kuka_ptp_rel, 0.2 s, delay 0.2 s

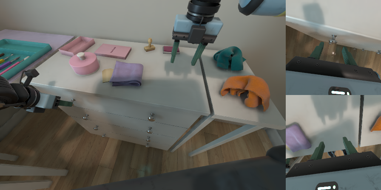R joints 151 39 -98 98 110 -95 77, 529 -193 935, 1 2 -100, -32 -95 -2, 60. L joints 118 70 -88 120 -111 63 -145, 539 308 758, 43 -15 -89, -33 -94 -1, 60. Torso joints 253. Base. Head -8 52. Camera 234 -10 1146, 61 -9 -79, -14 -99 0

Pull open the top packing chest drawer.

L: PTP_REL {A1 -0.16, A2 -0.05, A3 -0.03, A4 -0.06, A5 -0.16, A6 -0.17, A7 0.03}
L: GRIP(56.1)
